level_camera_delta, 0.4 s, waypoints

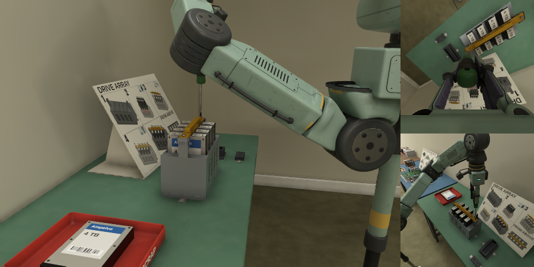R 3 54 966, 0 100 6, -69 4 -72, 31. Base. Camera 385, 0 27 96, 100 -1 0

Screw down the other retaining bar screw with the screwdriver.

R500495500500475499470
